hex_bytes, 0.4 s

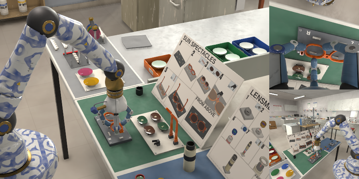R -80 995 1278, -1 100 -3, -9 3 100, 46, tips 0 -31 133, 27 15 133, -27 15 132. Base. Camera 1033, -1 54 84, 100 1 0

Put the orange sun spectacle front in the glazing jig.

82B8098DD8067F482CC8A800800800800800800800800800800800800
